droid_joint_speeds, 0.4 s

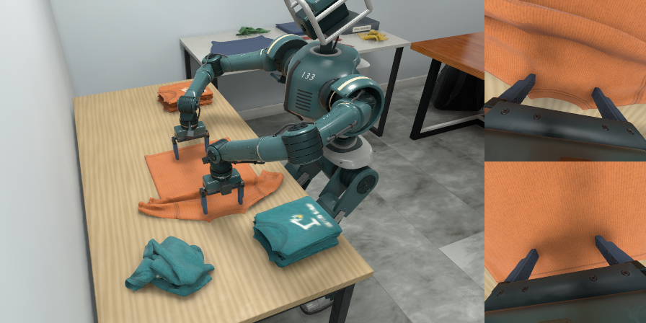R joints 73 42 -87 100 -103 84 -34, 458 -184 795, -1 0 -100, 100 3 -1, 110. L joints 99 33 -120 101 -87 64 -23, 445 149 795, -1 0 -100, -100 -2 1, 110. Torso joints 331. Base. Camera 723 1043 1619, -30 -76 -57, -93 36 0

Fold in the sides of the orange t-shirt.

[0.00, 0.07, 0.01, 0.01, 0.01, -0.01, -0.06, 0.00, -0.01, 0.00, 0.00, -0.01, -0.01, -0.01, 0.00, 0.00, 0.000, 0.000, 0.000, 0.000]
